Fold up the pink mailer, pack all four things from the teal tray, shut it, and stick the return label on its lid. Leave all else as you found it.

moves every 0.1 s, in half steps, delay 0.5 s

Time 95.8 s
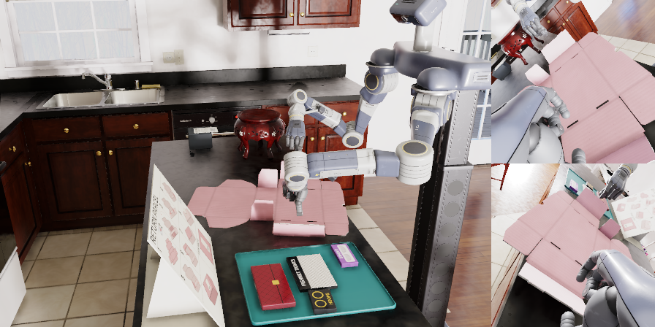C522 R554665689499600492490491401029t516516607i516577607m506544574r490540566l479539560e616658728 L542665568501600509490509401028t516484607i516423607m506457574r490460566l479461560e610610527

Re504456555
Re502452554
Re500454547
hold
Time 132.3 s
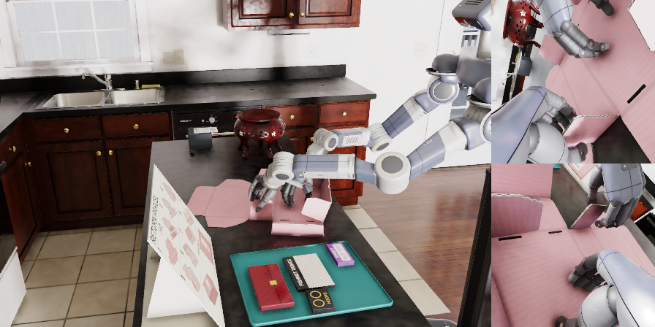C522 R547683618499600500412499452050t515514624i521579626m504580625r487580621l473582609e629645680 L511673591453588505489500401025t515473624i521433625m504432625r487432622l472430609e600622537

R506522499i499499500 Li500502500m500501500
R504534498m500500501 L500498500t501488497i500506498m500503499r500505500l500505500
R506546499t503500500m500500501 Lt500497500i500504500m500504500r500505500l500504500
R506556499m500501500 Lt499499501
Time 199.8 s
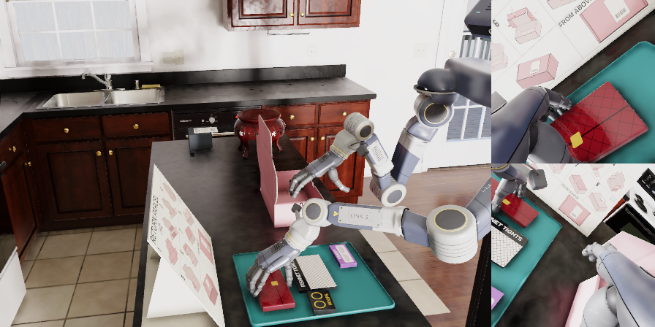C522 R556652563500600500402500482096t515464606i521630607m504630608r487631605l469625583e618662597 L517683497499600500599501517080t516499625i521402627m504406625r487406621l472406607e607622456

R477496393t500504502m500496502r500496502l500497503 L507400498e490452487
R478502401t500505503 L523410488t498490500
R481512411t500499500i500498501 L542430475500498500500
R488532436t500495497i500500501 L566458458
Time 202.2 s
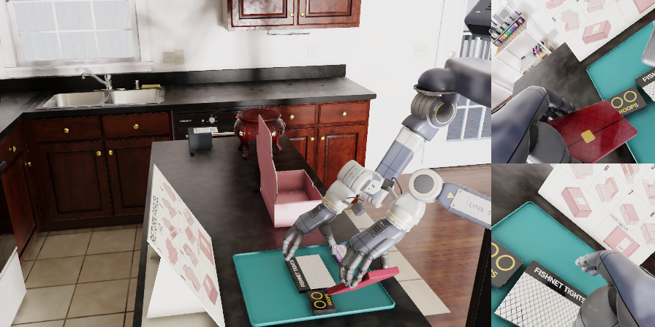C522 R544669512500600500401500483096t515483620i521613621m504611623r488611619l472609599e602654580 L567652464500600500597500524077t514500625i521407628m504407626r488409621l472407608e650615418

hold
R502514504l500499500
R502542504
R502556504
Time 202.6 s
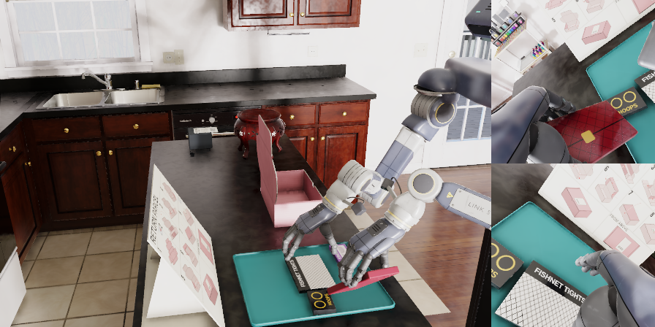C522 R544669512500600500401500483096t515483620i521613621m504611623r488611619l472608600e602654579 L566652465500600500597500524077t514500625i521407628m504407626r488409621l472407608e649615418

R502550504e513510513
R503538503
R503524503
R503512503
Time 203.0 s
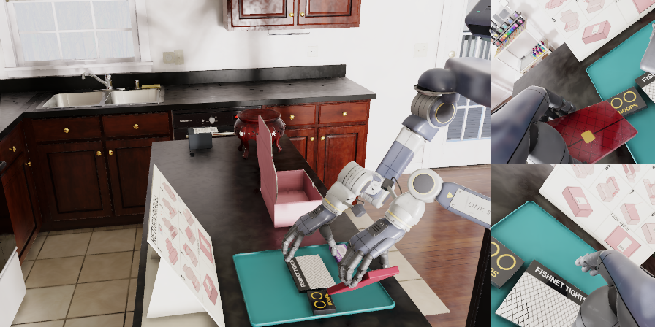C522 R544674512500600500401500483096t515483620i521613621m504611623r488611619l472608599e604655580 L566652465500600500597500524077t514500625i521407628m504407626r488409621l472407608e649615418

hold
Rt500504502i500489504m500495502r500495503l500495504
R502498501500498500500
Rt500504502i500492503r500495502
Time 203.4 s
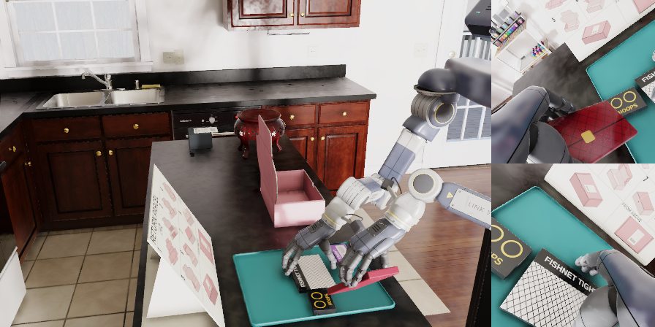C522 R544682513500600500401500483096t515483620i521613621m504611623r488611619l472608599e607657582 L566652465500600500597500524077t514500625i521407628m504407626r488409621l472407608e649615418

Rt500503501m500496501r500494500l501497502
Rt500503501i500494500m500496501l501497502
Rt500503501i500495500r500496500l500497502
Rt500498500i500501500m500496501r500495500l500497502
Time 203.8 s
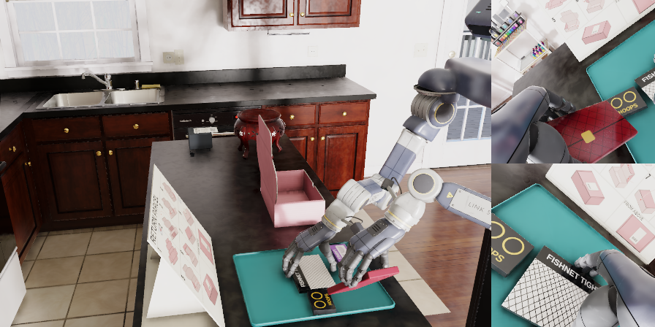C522 R544683513500600500402500482096t515486622i521604625m504608624r488608621l471605602e607657583 L566652465500600500597500524077t514500625i521407628m504407626r488409621l472407608e649615418

Ri500503500m500494500r500495500l500497502
Rr500499500l500496502 Lt500490500i499497499m502507499l499500500
Rm500494500r500501500l500496502
Ri500503499m500493501l500496502
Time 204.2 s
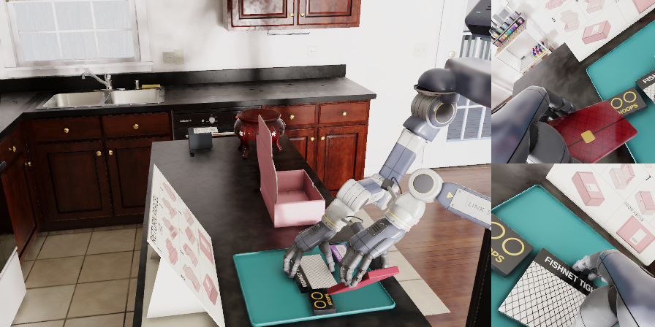C522 R544683512500600500402500482096t515487623i521600625m504606625r488602621l472602604e607657583 L566652465500600500597500524077t514500625i521407628m504407626r488409621l472407608e649615418

Rl500496502
Rm500494501l500496502 Ll500498499
Rt500502500m500499500l500501500
Rt500507502i500499500m500498500r500499500l500504498
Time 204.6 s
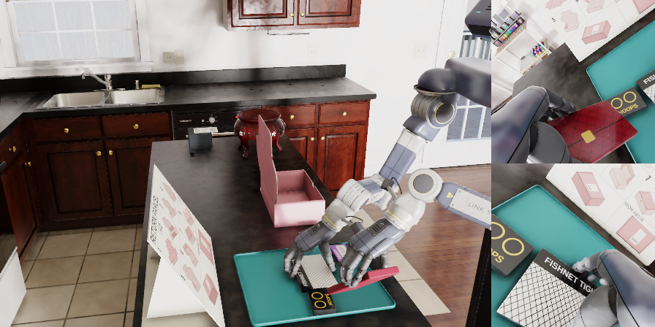C522 R544683512500600500402500482096t516485622i521601626m504602624r488599621l472596606e607657583 L566652465500600500597500524077t515500625i521407628m505407626r488409621l472408608e649615418

Rt500511503i500497501m500497500r500498500
R500502503t499513504i500496501m500495501
Rr500498500
R500500503t500514504i500494501m501491501r500497501l501498501
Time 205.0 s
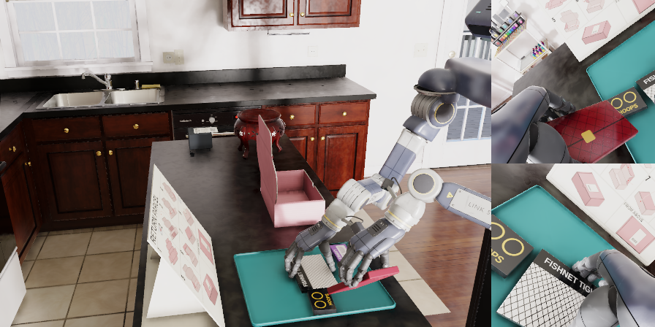C522 R544683512500600500402500482096t515485622i521602625m504599625r488600621l472592608e607657583 L566652465500600500597500524077t515499624i520407628m505408625r488409621l472408608e649615418

R500498503
R500490503 Lt498490501m500507500
R503478503
R503458503m500493500r500499500
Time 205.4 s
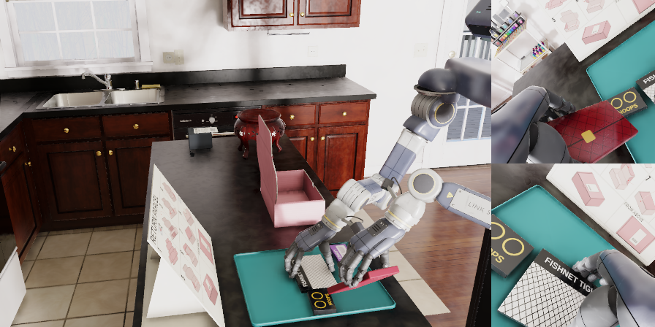C522 R544683512500600500402500482096t515488623i521600626m504599625r488599621l472596606e607657583 L566651465500600500597500524077t515499624i520407628m505408625r488409621l472408608e649615418

R502438501
R500418503
R502404504
R507406514500498500500
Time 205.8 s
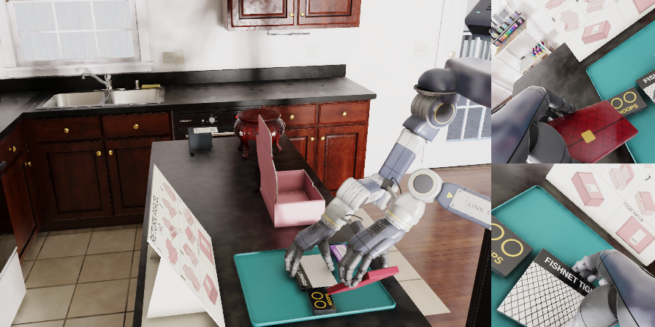C522 R544681513500600500402500482095t516488623i521598626m504598625r488598622l473594607e606657582 L566652465500600500597500524077t515500625i520407628m504408626r488409621l472408608e649615418

R513420531
R519444558500498500500
R532470584
R538488602500496500500e533528554
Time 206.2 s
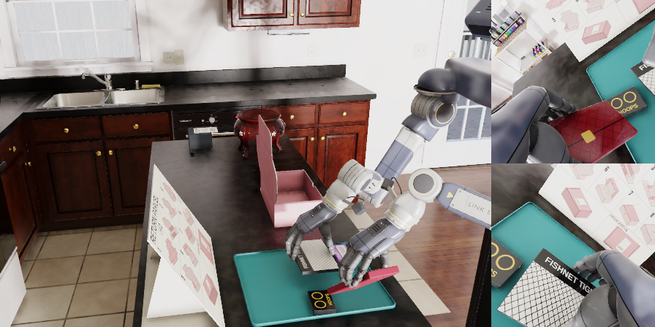C522 R544664513500600500402500482095t516488623i521598626m504598625r488598622l473594607e600652579 L566652465500600500597500524077t515500625i520407628m504408626r488409621l472408608e649615418

R540498609e546532557
R541502610501496498500
R544504610501496498500t498513503 Lt497490500l500498499
R542502605
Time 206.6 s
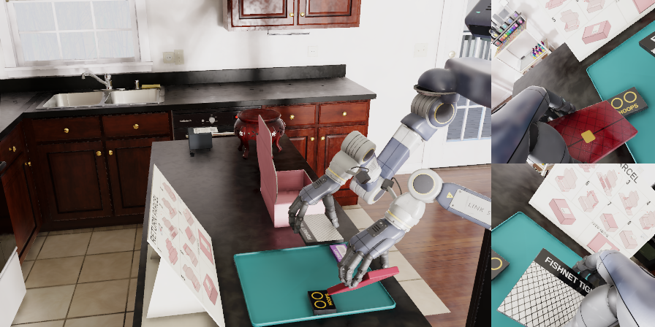C522 R548651524500600500402500481095t516488623i521598626m504598625r488598622l473594607e599652582 L566652465500600500597500524077t515500625i520407628m504408626r488409621l472408608e649615418

R539502600501498498500
R530502582501496498500
R521502556
R513500531
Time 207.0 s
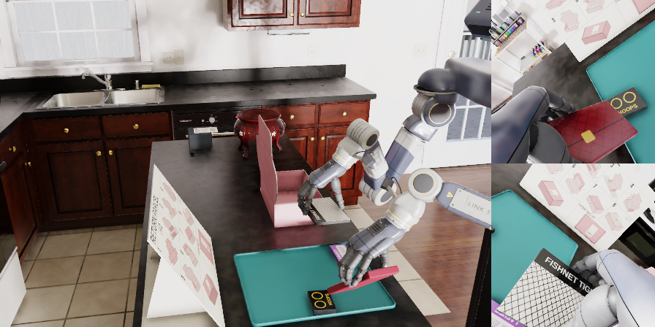C522 R557651548500600500403500478095t516488623i521598626m504598625r488598622l473594607e612660594 L566651465500600500597500524077t515500625i520407628m504408626r488409621l472408608e649615418

R507500514
hold
hold
hold
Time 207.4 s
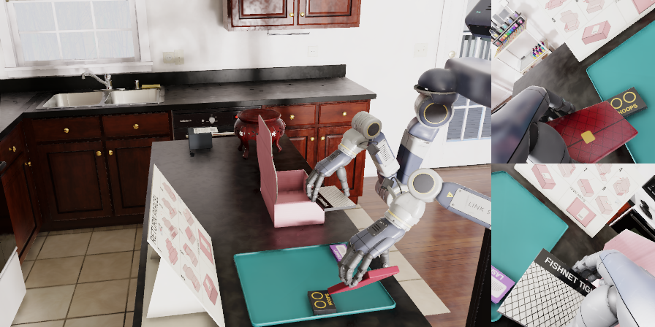C522 R564651566500600500403500476095t515488623i521598626m504598625r488598622l473594607e624664597 L566651465500600500597500524077t514500624i520407628m504408626r488409621l473408608e649615418

hold
Rt500513503 L503486500510500503500t499490501
L503476497522500505500
R502498501 L503472497526500506500
L503472497526500506500
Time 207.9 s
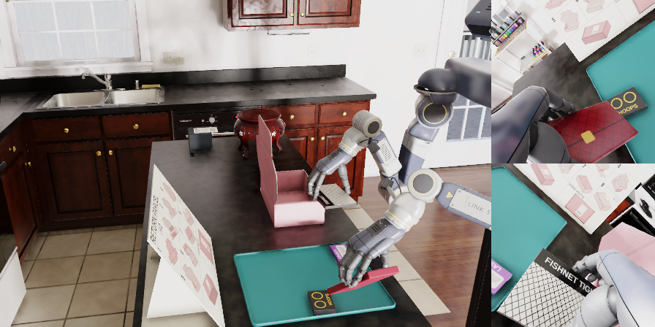C522 R564651567500600500403500476095t515488623i521598626m504598625r488598622l473594607e625664597 L566652465500600500597500524077t514500624i520407628m504408626r488409621l473408608e649615418

L503472497526500506500
L503474497525498508500
L504480498519498505500
L503484500513500503500l498497499e511502499
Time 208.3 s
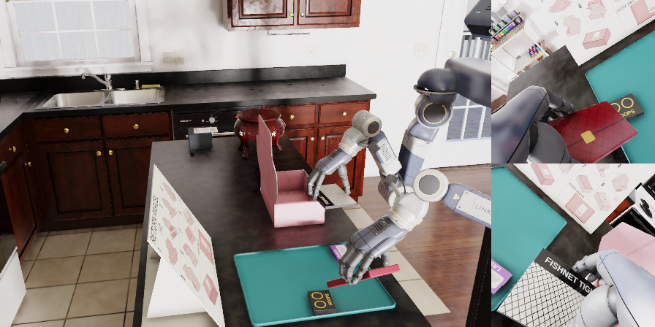C522 R564651567500600500403500476095t515488623i521598626m504598625r488598622l473594607e625664597 L566648465497599513597500524077t514500625i520407628m504408626r488409621l473408608e654618418

hold
hold
Lt500490501l501501500
hold
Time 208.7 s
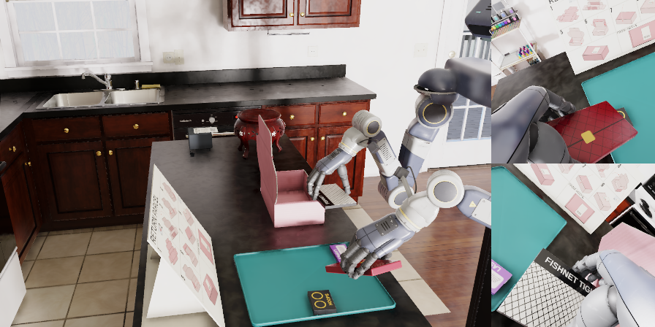C522 R564651567500600500403500476095t515488623i521598626m504598625r488598622l473594607e625664597 L566642464492595531597500525077t514500625i520407628m504408626r488409621l473408608e660622419

hold
B499495499
Li501498499l498497499 B496486498
B493475496
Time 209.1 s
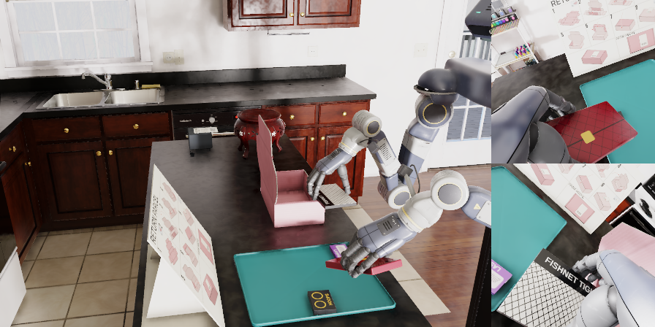C522 R564651567500600500403500476095t515488623i521598626m504598625r488598622l473594607e624664597 L566642464492594533597500524077t514499625i520407628m504407626r488409621l472406607e661622418

B490466494
B488457493
B486450492
R502500501499500502500 B484445491
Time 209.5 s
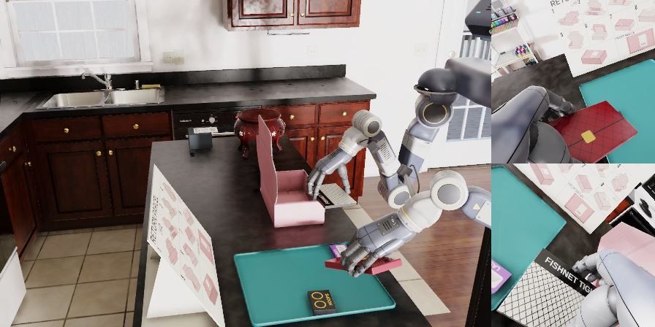C522 R564651569500600501403501476095t515488623i521598626m504598625r488598622l473594607e625664600 L566642466492594534597500524077t515500625i520407628m504408626r488409621l473408608e661622421

B483441490
B483438489
B482437489
B482438489
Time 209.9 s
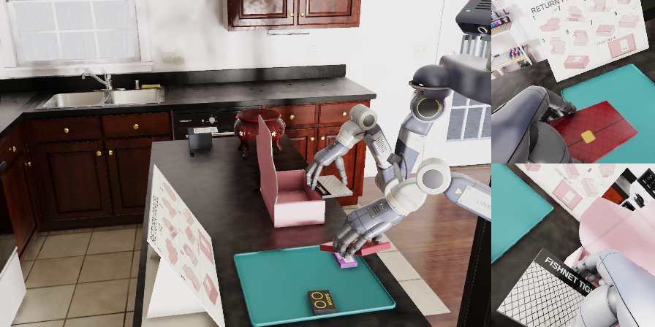C522 R565651592500600500402500478095t515488623i521598626m504598625r488598622l473594607e627664620 L565641489493594533598500522077t515500625i521408628m504407626r488409621l471407608e658622440

B483440490
B484443491
Rt501512503m499493500r500498500 B485448492
B487455492
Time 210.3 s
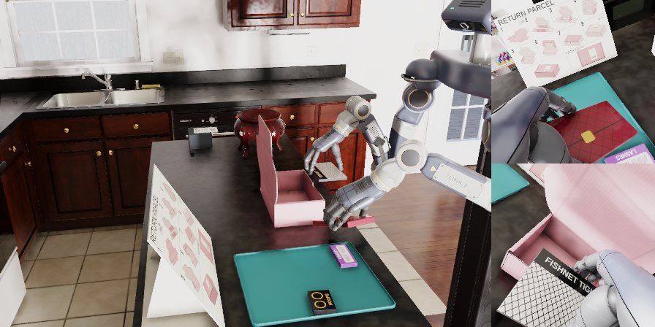C522 R568651623500600500402500481095t515488623i521598626m504598625r488598622l473594607e630664649 L564642521494594533598500519077t515500625i521408628m504407626r488409621l471407608e656622469

B489463493
B492472495
Rt498512503m501493500 B495481497
L501500493502500501500 B498491499
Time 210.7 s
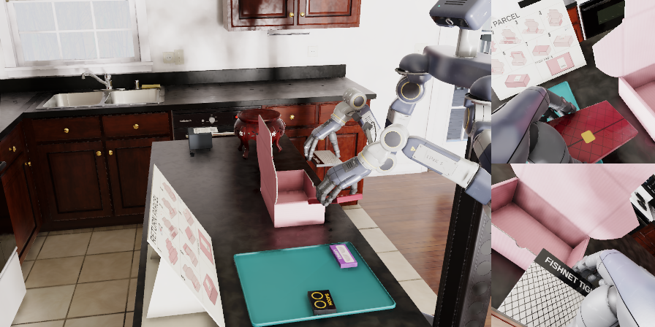C522 R571652654500600500401500484095t516488623i521598626m504598625r488598622l473594607e635664677 L565641551495594533599500516077t515500625i521408628m504407626r488409621l471407608e655622496

L501500493t500490500i499496499l499500500
hold
hold
hold
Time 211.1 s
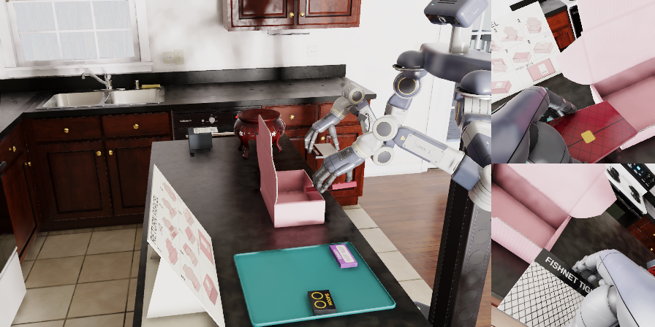C522 R574652669500600499401500486095t517488623i521598626m503597625r488597622l473594607e637664692 L565641567495594533599500514077t515500625i521408628m504407626r488409621l471407608e655622511

Ll500498499
hold
hold
hold
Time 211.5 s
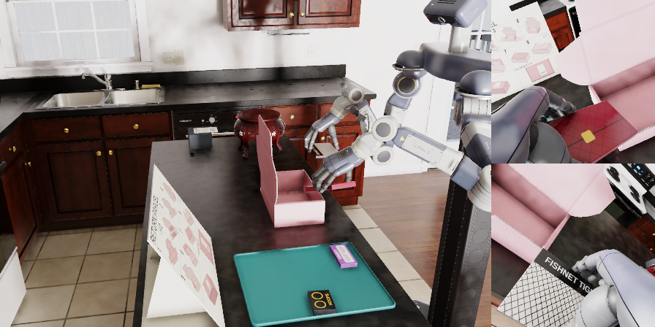C522 R573651668500600500401500486095t516488623i521598626m504597625r488598622l473594607e637664692 L565642566495594534599500514077t515499624i520407628m504407626r488409621l471408608e655622511

Rt497512503 L482502540500502500500
L461504582500504500500
L451504600500506500500e405488530
L452504598e408484535
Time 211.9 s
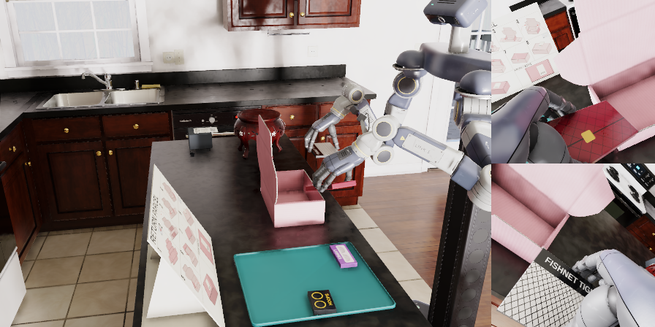C522 R573651669500600500401500486095t516488623i521598626m504597625r488598622l473594607e637664692 L565641567495594534599500514077t516499624i520407628m504407626r488409621l472408608e655622511

L455506595500504500500e412488544
Rt500512503 L456508591500506500500e419492550
L456520581e432498553
L458536569500502503500t498490501i500498500e448508550
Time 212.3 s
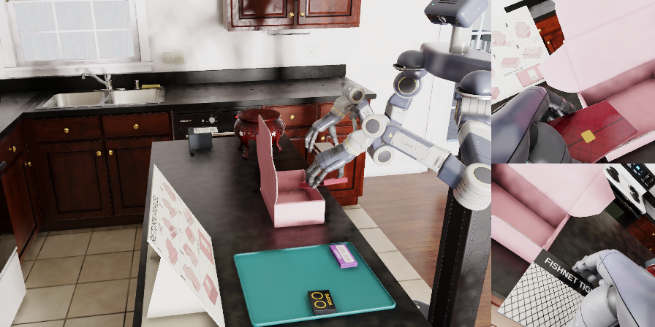C522 R574651669500600500401500486095t514488623i521598626m504597625r488598622l473594607e637664692 L559642578496594534599500512077t516499624i520407628m504407626r488409621l472408608e646622513

L463556550e468520541
L473570529
L486576514
L495574503500500500500
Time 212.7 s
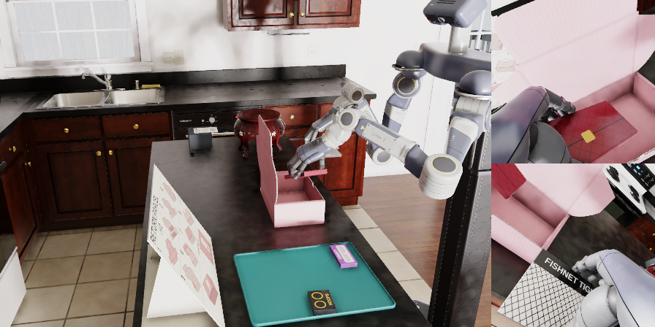C522 R573651669500600500401500486095t515488623i521598626m504597625r488598622l473594607e637664692 L548645598498594534600499508077t516499624i520407628m504407626r488409621l472408608e627619523

L500564500
L503556500e511522506
L503546500e510516503
L503538500e509516505
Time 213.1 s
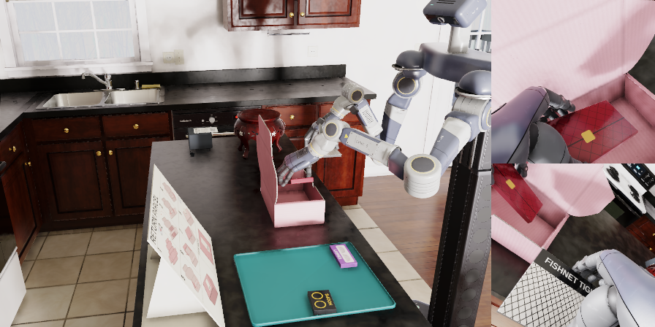C522 R573652669500600500401500486095t515488623i521598626m504597625r488598622l473594607e637664692 L541658608498594534600500508078t515499625i520405627m504407626r488409621l472408608e619622532

L503532500t499491501l501499500e508516506
L503528500e506512505
L503520500e502508504
L503514500t500493500i500501500m501505500e500504503
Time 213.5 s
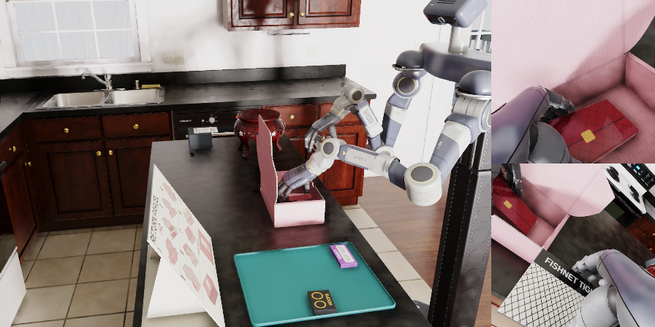C522 R573651669500600500401500486095t515488623i521598626m504597625r488598622l473594607e637664692 L540673608498594534600500507078t514499625i521405627m504407626r488409621l472408608e622630535

Rt501512503r500498500 Lt500498500i500501500m500502500
L502502501t500501500i500499500m500499500r500499500
L503500500t500502500i500498500m500498500r500497500l500498499
L503498500t500503500i500497499m500497500r500496500l499497499
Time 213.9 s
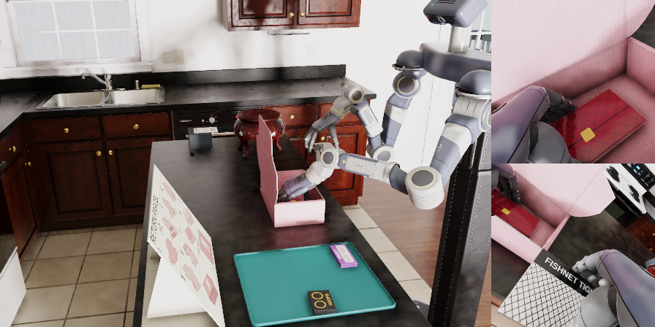C522 R573652669500600500401500486095t515488623i521598626m504597625r488598622l473594607e637664692 L540680608498594534600500507079t514499625i521403627m505407626r488409621l473407608e623633536

L503494500t500503500m500496500r500496500l499496498
Rt498513503r500498501 Lr500497500
L502496501
Li500497499l500498499
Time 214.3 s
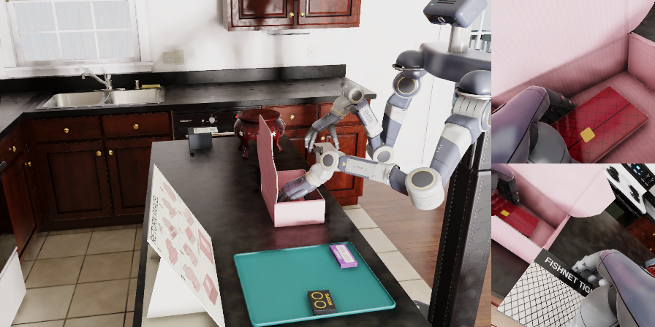C522 R573651669500600500401500486095t516488623i521598626m504597625r488597621l473594607e637664692 L540681608497594534600500508083t514502625i521401626m505405626r488408621l473406608e624634536

hold
Rr501499500 L501498498
hold
hold
